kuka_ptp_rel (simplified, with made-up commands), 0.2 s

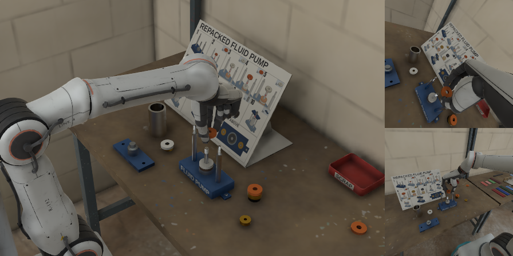R joints -5 -16 116 12 57 -61, 510 132 181, 3 2 -100, 79 62 3, 30, tips 21 39 177, 34 89 178, 9 91 177, -14 58 82, -30 58 74. Torso joints 369. Base. Camera -153 -884 1104, 41 68 -60, 86 -52 0

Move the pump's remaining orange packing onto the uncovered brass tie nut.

PTP_REL {A1 6.09, A2 -0.77, A3 -0.61, A4 1.04, A5 4.27, A6 -5.81}
GRIP(15.2)
SET_ring({ring_x 0.0, ring_y 0.4, ring_z -0.9})
